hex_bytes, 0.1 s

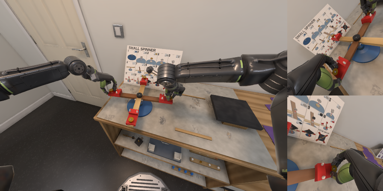R 149 378 382, 0 100 0, 73 -1 69, 15, tips 14 32 124, 24 61 125, 7 63 125, -10 43 56, -22 42 51. L -202 379 441, 1 100 0, -64 0 -76, 32, tips 15 -23 124, 24 -70 125, 6 -71 126, -10 -40 66, -22 -39 59. Base. Head 3 44. Camera 511, 0 69 72, 100 0 0

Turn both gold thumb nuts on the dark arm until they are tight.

800800800800800800FF87D37988298088228098068418208008008008008008008007FE7DC800800800A9680280F800800800800800800800800800800800800800800800800800800
